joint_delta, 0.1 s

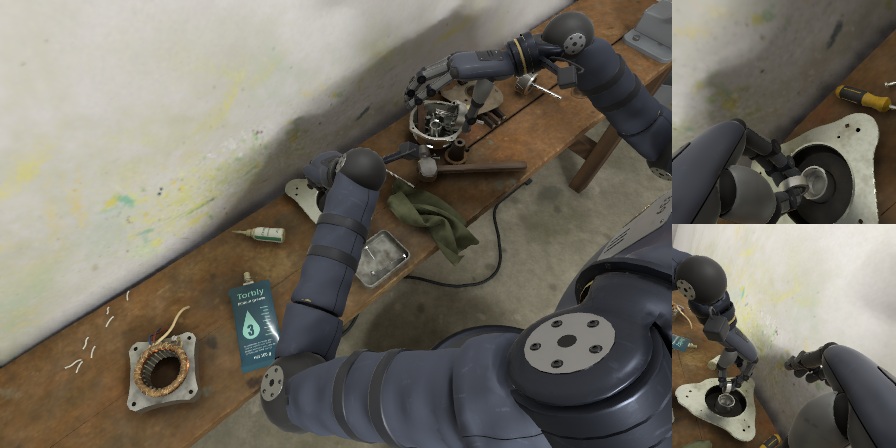R joints 12 29 -9 126 63 -66 -7, 466 -101 206, 17 47 -87, 66 60 45, 96, tips 15 -12 123, 21 106 124, 4 106 125, -13 107 122, -28 104 102. L joints 40 30 -58 106 20 -75 47, 541 82 66, 4 2 -100, -97 23 -3, 5, tips 15 -37 125, 24 -56 126, 7 -57 126, -10 -43 56, -22 -42 51. Torso joints 628. Base. Camera 137 405 783, 41 -33 -85, -66 -75 -3

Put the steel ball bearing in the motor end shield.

L531522501498598464423495t502487496i498507498m499507497r500499500l500500500 B500500500
